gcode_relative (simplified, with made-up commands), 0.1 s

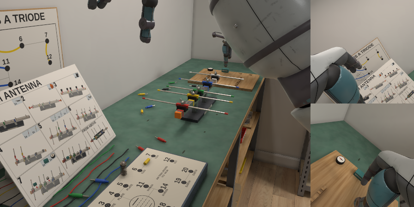R 671 -661 101, 0 -2 -100, 19 -98 2, 20, tips 21 30 153, 22 86 155, 9 54 93. L 625 548 453, 42 -7 -91, -89 16 -42, 119, tips 21 14 152, 30 -130 154, 6 -130 154. Base. Camera 286 1056 498, 42 -83 -37, -89 -45 0

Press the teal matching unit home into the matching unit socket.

T1 G91 G1 X1.8 Y-20.9 Z-4.5 A-0.2 B-0.1 C-2.9 S19.5
